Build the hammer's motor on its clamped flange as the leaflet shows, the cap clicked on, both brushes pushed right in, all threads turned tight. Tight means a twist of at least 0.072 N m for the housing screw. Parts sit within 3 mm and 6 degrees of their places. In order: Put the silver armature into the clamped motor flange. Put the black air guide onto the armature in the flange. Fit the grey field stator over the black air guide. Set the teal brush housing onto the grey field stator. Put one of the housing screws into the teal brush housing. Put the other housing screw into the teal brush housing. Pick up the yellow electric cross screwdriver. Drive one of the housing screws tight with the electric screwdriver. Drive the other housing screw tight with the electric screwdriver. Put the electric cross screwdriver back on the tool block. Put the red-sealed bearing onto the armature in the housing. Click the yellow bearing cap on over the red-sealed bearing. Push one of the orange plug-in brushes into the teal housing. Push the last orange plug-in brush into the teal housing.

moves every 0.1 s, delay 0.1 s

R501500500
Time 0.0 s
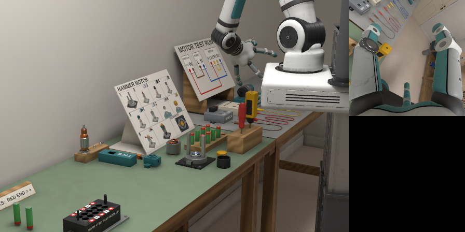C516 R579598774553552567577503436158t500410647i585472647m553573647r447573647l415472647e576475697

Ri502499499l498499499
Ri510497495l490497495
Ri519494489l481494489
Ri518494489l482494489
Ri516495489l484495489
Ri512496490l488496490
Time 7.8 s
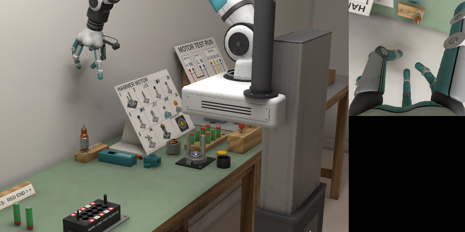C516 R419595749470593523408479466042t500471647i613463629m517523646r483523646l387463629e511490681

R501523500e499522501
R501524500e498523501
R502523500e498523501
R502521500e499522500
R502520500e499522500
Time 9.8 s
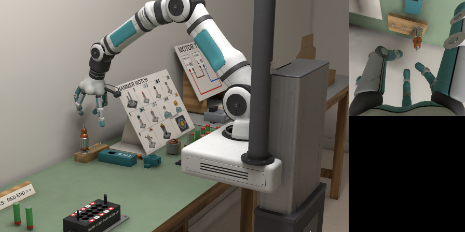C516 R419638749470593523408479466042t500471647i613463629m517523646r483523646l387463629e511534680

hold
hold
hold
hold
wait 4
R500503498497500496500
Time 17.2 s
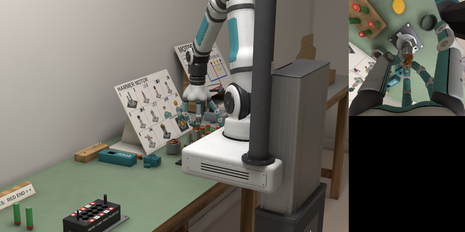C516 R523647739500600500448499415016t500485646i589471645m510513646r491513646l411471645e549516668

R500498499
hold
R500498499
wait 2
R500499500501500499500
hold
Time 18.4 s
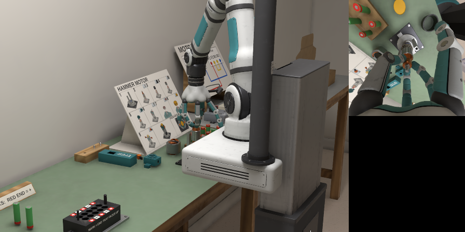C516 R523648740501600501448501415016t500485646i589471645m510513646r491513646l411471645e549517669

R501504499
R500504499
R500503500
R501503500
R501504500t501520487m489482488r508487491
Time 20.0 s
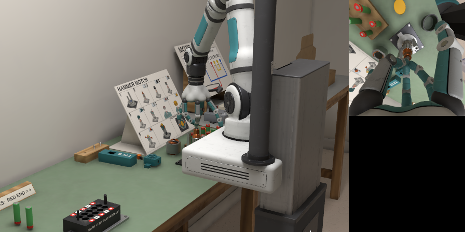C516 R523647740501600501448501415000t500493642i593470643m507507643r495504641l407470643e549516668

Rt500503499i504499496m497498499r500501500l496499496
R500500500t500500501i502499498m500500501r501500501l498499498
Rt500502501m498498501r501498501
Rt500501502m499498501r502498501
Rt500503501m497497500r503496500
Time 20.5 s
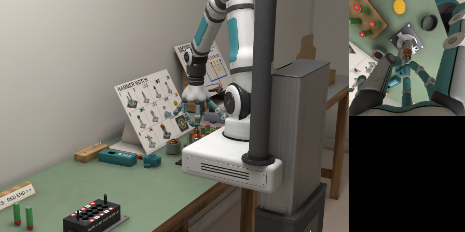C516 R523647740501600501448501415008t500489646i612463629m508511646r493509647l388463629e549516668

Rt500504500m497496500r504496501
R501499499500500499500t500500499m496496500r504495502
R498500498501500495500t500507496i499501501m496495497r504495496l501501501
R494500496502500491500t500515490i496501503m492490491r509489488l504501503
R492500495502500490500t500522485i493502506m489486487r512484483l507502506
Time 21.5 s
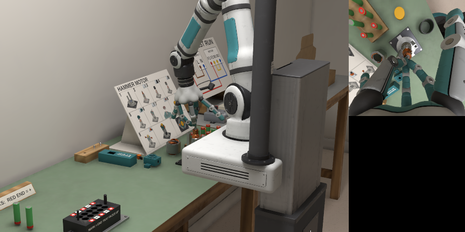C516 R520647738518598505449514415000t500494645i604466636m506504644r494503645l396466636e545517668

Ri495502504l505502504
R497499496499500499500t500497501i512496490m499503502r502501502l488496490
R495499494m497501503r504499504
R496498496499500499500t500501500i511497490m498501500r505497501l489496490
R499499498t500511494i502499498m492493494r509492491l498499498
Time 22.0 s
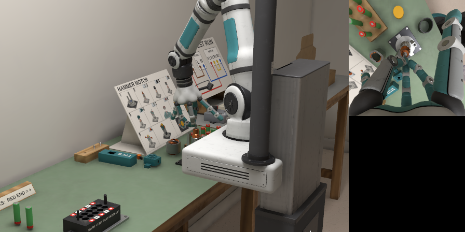C516 R519647737519598505450514415001t500492646i608465634m507506646r494505649l392465634e544517668

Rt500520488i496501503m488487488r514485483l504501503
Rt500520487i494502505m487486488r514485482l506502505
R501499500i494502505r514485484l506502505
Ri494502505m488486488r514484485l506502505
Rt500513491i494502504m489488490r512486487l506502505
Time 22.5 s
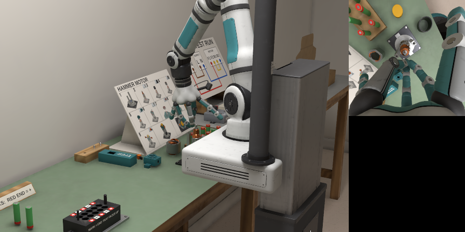C516 R518647737519598504450513415000t500497644i606465635m506506646r494506648l394465635e544517668

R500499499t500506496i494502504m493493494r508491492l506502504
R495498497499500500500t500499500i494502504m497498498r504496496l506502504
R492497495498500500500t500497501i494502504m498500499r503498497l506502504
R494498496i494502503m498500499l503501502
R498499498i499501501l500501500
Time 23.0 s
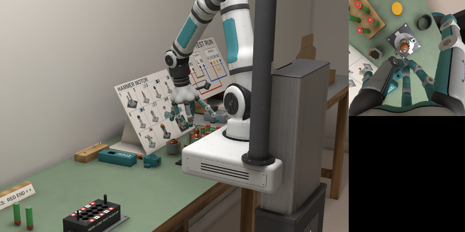C516 R516646736519598503450512414000t500495644i598468641m507507647r493506648l402468641e544517668

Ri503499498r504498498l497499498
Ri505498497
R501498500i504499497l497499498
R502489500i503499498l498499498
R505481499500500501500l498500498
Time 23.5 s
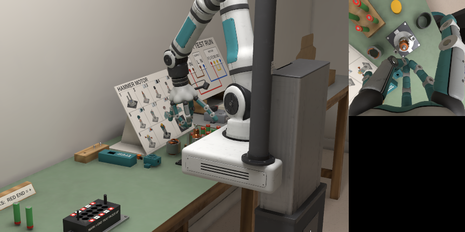C516 R515646735519598502450512414001t500494645i599468640m507507646r493507647l401467640e544517668

R516483496501501505500t500492502i505499497m502507501r499505500l496499497
R528490494503501510500t500475503i509497494m511519502r489519501l491497493
R534499493503502511500t500467501i511496491m517527500r482528500l490497492
R533506493503503509500t500472500i509497492m516523500l491497493
R531514494502504507500t500484499r489515499l494498495
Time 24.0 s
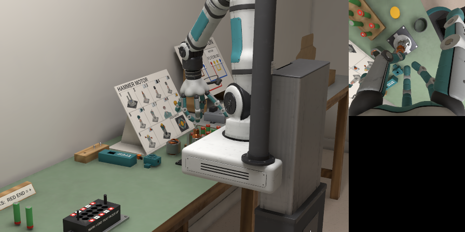C516 R525640733508600505447508416034t500474648i608465634m514521648r486520648l393465634e552514657

R529520495502504506500
R526525495501504504500m502502500
R523529495500504501500l498500498
R520530496500504500500m500499500r500499500l497499497
R518529497500504500500r500499500
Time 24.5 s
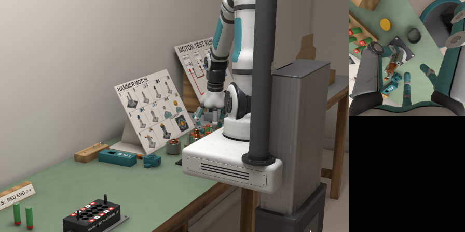C516 R539651730499600507440505420069t500458647i613463629m525535647r476535647l389464631e555514658

R516526497500504500500
R514523497499504499500
R512519497499503499500
R509514498500502500500
R505507499
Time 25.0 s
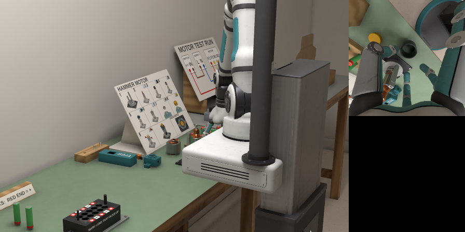C516 R548665729499600506435504424068t500458647i613463629m525534647r476534647l388464630e554517671

R502502499
hold
hold
hold
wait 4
R500510501497501499500
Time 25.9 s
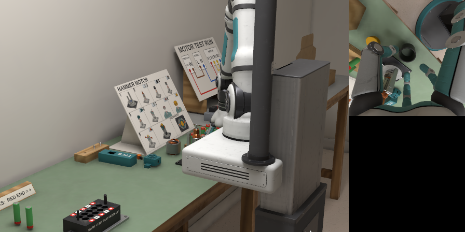C516 R549667729499600506434504425068t500458647i613463629m525534647r476534647l388464630e555517672

R499520502494501499500
R499525502495500500500
R500522501498500500500
R501513499
R500503499500500500500
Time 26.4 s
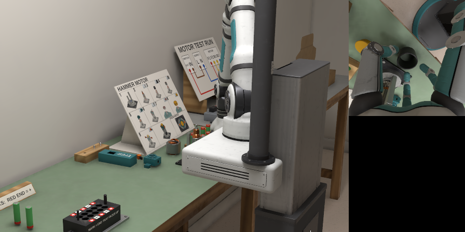C516 R549676729500600500434500425068t500458647i613463629m525534647r476534647l388464630e553522685

R500499499
hold
hold
Rt500503500m497496500r502496500l499500499
Rt500505500m497495500r503495500
Rm497495500r503495500
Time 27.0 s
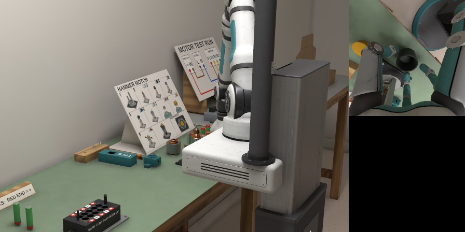C516 R549677729500600500434500425067t500458647i613463629m524534647r476533647l388464630e553523686

Rt500505500m496495500r504495500
Rt500505500m496495500r504495500l498499498
Rt500505500m496495499
Rt500505500m496495499r504495499
Rt500501500m499499500r504495500
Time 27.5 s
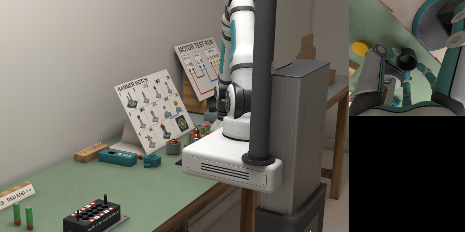C516 R549677729500600500434500425050t500466647i613463629m519526647r481526647l389464631e553523686

Rt500506498i498500502m497495498r504495498l500500499
Rt500512495i496501504m493491496r506492496l503501503
Rt500518492i494502505m490487493r509488493l506502505
Ri494502505l507502506
Ri494502505m491487494r509488494l507502505
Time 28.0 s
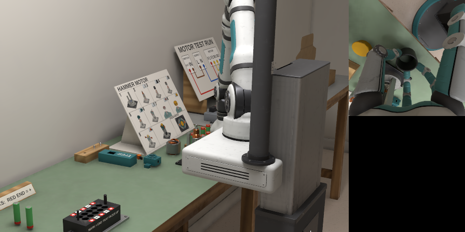C516 R549677729500600500434500425045t500468646i608465633m518525647r482524647l393465634e553523686

Ri494502505l506502505
Ri494502504l505502504
Ri494502504l505502504
Ri494502504l502501502
R499494500i494502504
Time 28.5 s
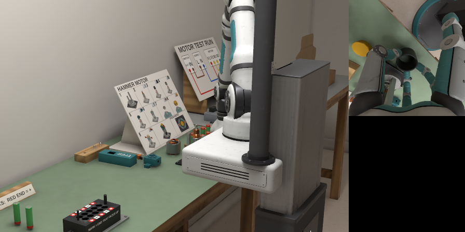C516 R549677729500600500434500425045t500468646i600467639m518525647r483524647l401468640e553523686

R497485501i493502504
R494474502i494502503
R491465503
R488458505i496502502
R486455506
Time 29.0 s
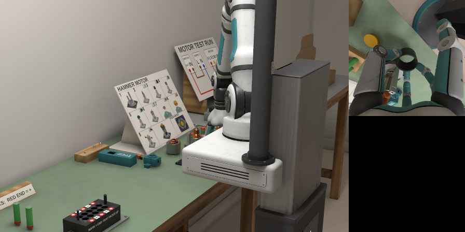C516 R546665730500600500434500425045t500468646i592470644m518525647r483524647l403469642e553519676

R485453506
R485452507
R481454508
R476458510
R470472513
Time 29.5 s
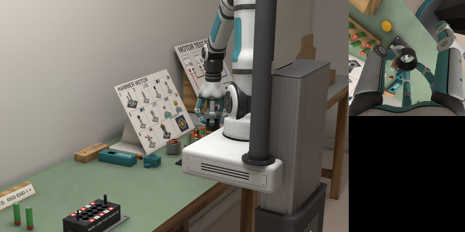C516 R536640734500600500434501425045t500468646i590471645m518525647r483524647l403469642e555514658

R464492516
R470512514
R485525507
R497529502
R501526499
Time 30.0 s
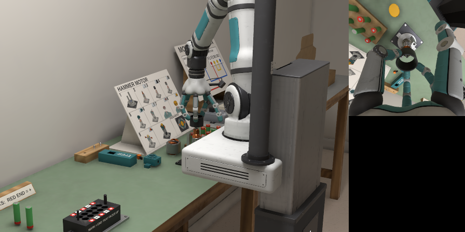C516 R523643740501600500434500425045t500468646i590471645m518525647r483524647l403469642e550515664

R501517499
R501507499i499500500m492486494r508488494
hold
hold
hold
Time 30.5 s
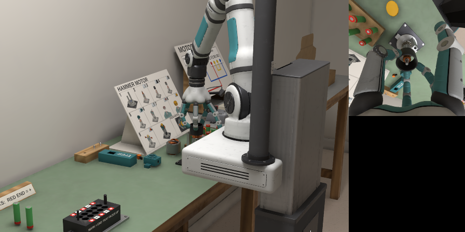C516 R523649740500600500434500425045t500468646i589471645m518524647r483524647l403469642e549517670

hold
R499500500
R499500499500500499500
R500501499
R501502500
R501504500
R501505500
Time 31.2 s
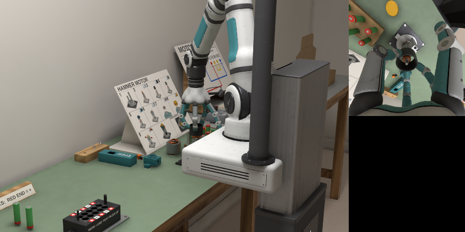C516 R523649740501600500434501425045t500468646i589471645m518524647r483524647l403469642e548517670

R501505499
R501504499
hold
R500500500
hold
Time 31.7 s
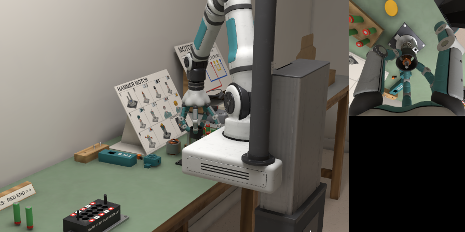C516 R523652740501600500434501425045t500468646i589471645m518524647r483524647l403469642e548518672

hold
R501508500
R501517500
R501522499
R500523499
R500524500
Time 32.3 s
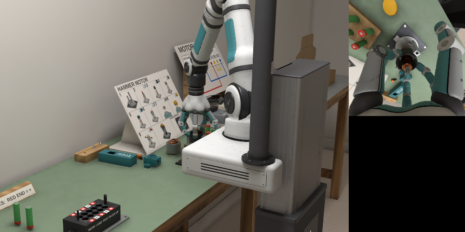C516 R523658740501600500434501425045t500468646i589471645m518524647r483524647l403469642e546519676

R501524500
R501521500
R501517499
R500510499
hold
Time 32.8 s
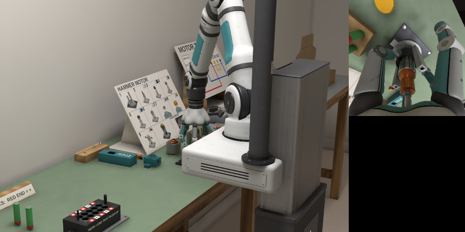C516 R523670740501600500434501425045t500468646i589471645m518524647r483524647l403469642e543524685

hold
hold
Rt500513495m493490495r506491496
Rt500504499m498496499r502497499l499500500
Rt500499500m501500500r500501500
Rm501501500r500501500
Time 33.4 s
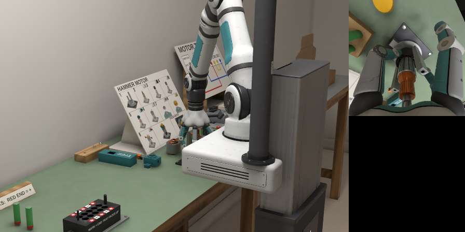C516 R523671740501600500434501425046t500467647i589471645m518524647r482524647l402469642e542524686

R501500500r499501500
Rt500500499m500501500l501500501
Rt500497500i502499499m502503500r498503500l500500501
Rt500493500i509497495m505507500r495507500l495498496
Rt500493500i513496493m505507499l492497494
Rt500496500i517494490m503505500l488496490
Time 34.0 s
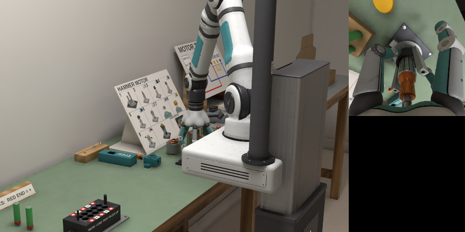C516 R523671740501600500434501425055t500463646i591470644m521528647r480528647l402468641e542524686

Rt500499500i514495491m501502500
Rt500501500i511496492l493498494
Ri506498495
hold
Ri503499497l497499497
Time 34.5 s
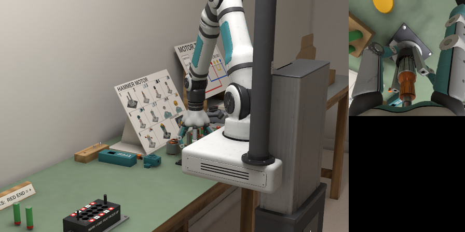C516 R523671740501600500434501425065t500460646i610464632m524533647r477532647l395466636e542524686

hold
Ri501500499
R501497499
R501488499
R500476500l495498496
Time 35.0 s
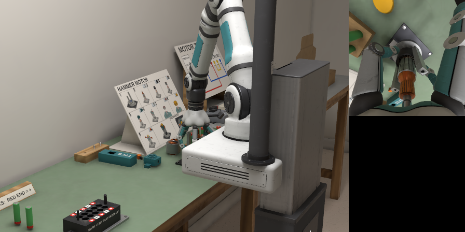C516 R523670739501600500434501425065t500460646i613463629m524533647r477532647l396466637e542524686

R500461500500501500500
R500451501500503500500
R498451503501512501500l496499496
R495458506502521502500l496499496
R492475508502527502500
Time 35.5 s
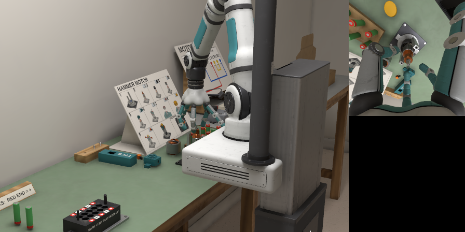C516 R522648741500600501425501434065t500460646i613463629m524533647r477532647l392465633e548517671

R491492510502530502500l494498494
R491501511502531503500
R492502511503531503500
R492501510503531504500l496499496
R492501509503531505500l496499496
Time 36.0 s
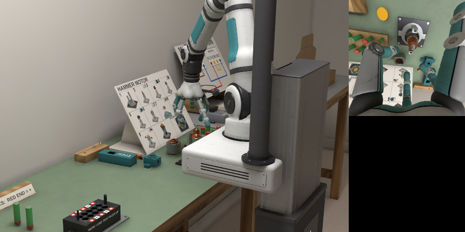C516 R517645746498600507401499484065t500460646i613463629m524533647r477532647l390465632e548517669

R492500509503531505500
R492498509503531505500t500498500m501501499r499501499
R491498510503531506500t500495500m502504499r497504499
R492498510503531507500m502504500r497504500l496498496
R492498510503531508500m502503500
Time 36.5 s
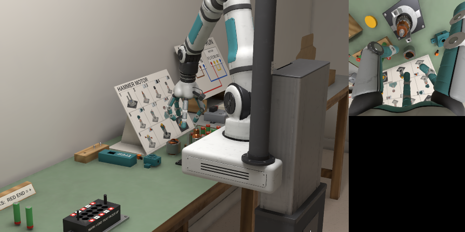C516 R512645752494599514409488541069t500457646i613463629m525535646r475534646l390465632e547517671

R492497510502531508500
R492497509502531508500l499500499
R492498510502530509500
R492498509502530510500
R492498509501530510500
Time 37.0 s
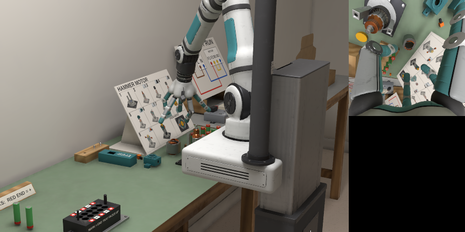C516 R507644758489597523449475582074t500455646i613463629m526537646r474536647l388464630e546518672

R492503509501530510500l498499498
R492511509501529510500
R494527508501523509500
R496540506500516507500l499500499
R498539503500509504500
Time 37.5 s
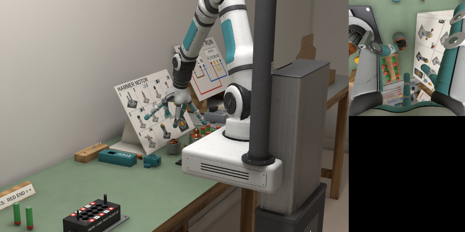C516 R503652763486594530499469595074t500455646i613463629m526537646r474536647l387463629e543520677

R500528500
R501514498
Rl498499498
hold
hold
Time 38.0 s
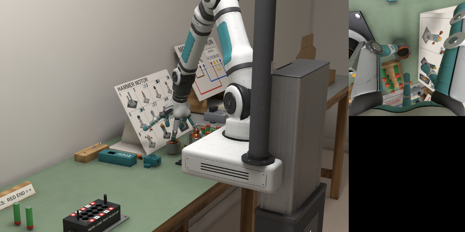C516 R502662763486594531504469595074t500455646i613463629m526537646r474536647l388464630e539524685

R500502501496500498500l500500499
R500505502490500496500
R499509504485500493500
R498513504481500492500
R498517504483500493500l499500500
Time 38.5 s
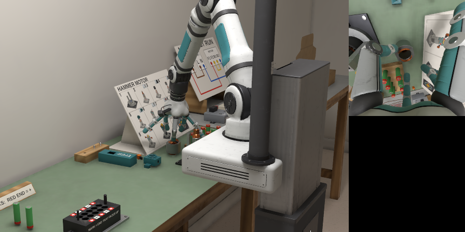C516 R502665764493599515503485599074t500455646i613463629m526537646r474536647l388464629e537528690

R500519503488500494500l500500501
R501518501494500497500l500500501
R500515499
R500508499
hold
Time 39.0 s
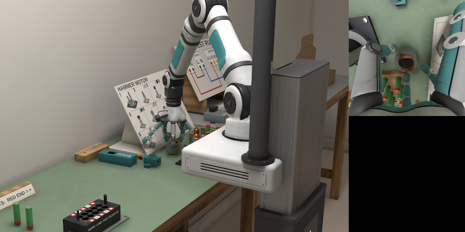C516 R501675764500600500502500600074t500455646i613463629m526537646r474536647l388464630e531537701

R501499499
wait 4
Rt500501500m499499500r501498500
Rt500505500m498496500r503496500
hold
Rt500505500m497496500r503496500
Rt500505500m497497500r503496500
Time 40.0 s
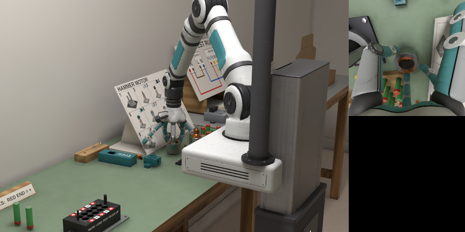C516 R501675764500600500502500600066t500459646i613463629m525534646r476533647l388464630e531538701

Rt500504500m497497500r503496500
Rt500504500m497496500r503496500
Rt500499500r503496500
Rt500499500m498496500r501498500
Rm498496500r500500499
Rm497496500
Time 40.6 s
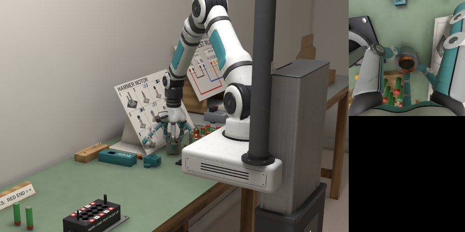C516 R502675765500600500502500600057t500462647i613463629m521528646r479529647l388464630e531538701

Rt500506498i499500501m497497498r504495498
Rt500516494i495501504m492490495r510487495l502500502
Rt500525489i494502505m487483490r515480490l505501504
Rt500526488i494502505m486481489r515479489l508502506
Ri494502505l506502505
Ri494502505l506502505
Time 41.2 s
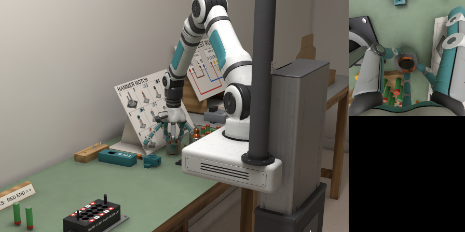C516 R501675764500600500502500600052t500464646i607465634m519527646r481527646l394465635e531538701

Ri494502505l506502504
Ri494502504l506502504
R501497499i494502504
R503488497500501500500l506502503
R505477495501502500500i495502503l506502503
